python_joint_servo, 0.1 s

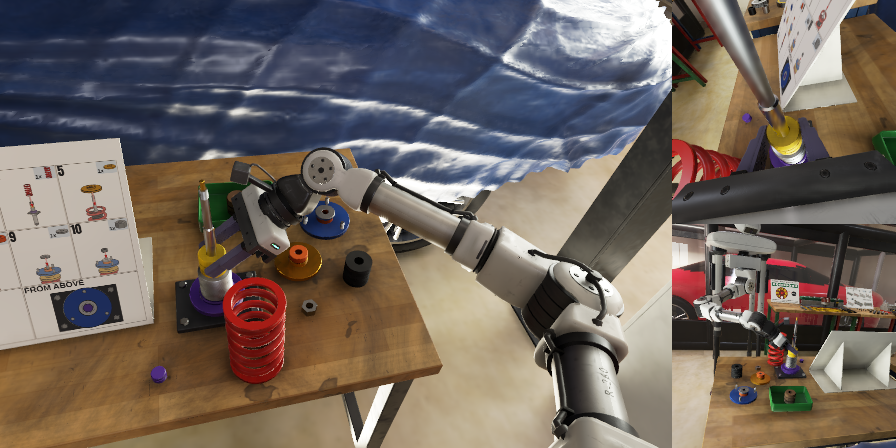R joints 52 73 -86 91 116 -61 121, 796 124 865, 5 79 -61, 100 -5 1, 41. Torso joints 607. Camera 321 185 1446, 60 -34 -73, -40 -91 10
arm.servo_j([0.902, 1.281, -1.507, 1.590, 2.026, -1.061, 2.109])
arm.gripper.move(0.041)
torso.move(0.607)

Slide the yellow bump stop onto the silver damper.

arm.servo_j([0.902, 1.278, -1.508, 1.589, 2.025, -1.060, 2.106])
arm.gripper.move(0.066)
